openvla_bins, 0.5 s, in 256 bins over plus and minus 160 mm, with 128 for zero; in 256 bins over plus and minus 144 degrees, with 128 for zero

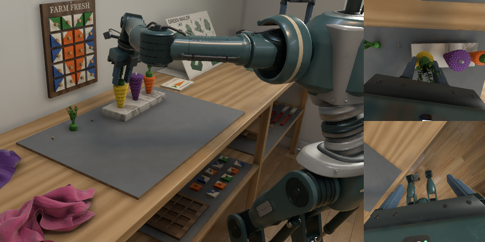R 425 -375 1404, -6 91 42, 91 -12 40, 110. L -210 -142 1282, -26 78 56, 68 -27 69, 39. Base. Camera 1366, 6 -91 -42

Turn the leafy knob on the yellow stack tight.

128 128 128 128 128 128 255 129 126 131 132 77 104 91 128 128 128
